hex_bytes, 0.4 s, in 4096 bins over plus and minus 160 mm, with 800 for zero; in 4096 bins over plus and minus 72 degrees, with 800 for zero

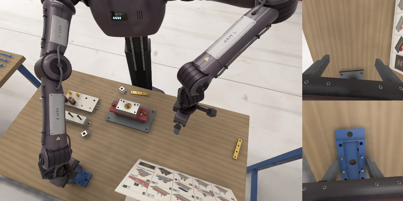R -368 844 101, 0 100 1, 40 0 91, 58. L 113 685 290, 0 100 0, -48 0 -88, 108. Base. Camera 857, -2 87 49, 100 3 0

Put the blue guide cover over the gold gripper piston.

7D98BC67180080080090B80380480380080080004F800800800
